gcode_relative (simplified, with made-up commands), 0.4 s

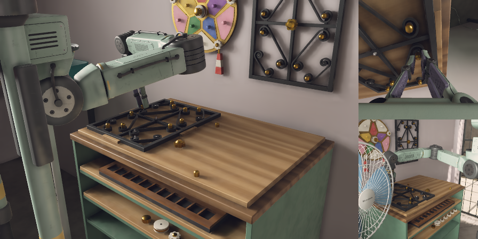R 720 253 63, 24 0 -97, 27 96 6, 13. Base. Camera -136 -697 477, 70 62 -36, 66 -75 -2

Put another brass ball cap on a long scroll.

G91 G1 X0.9 Y-0.5 Z-8.7 A0.0 B0.0 C0.0 S6.1
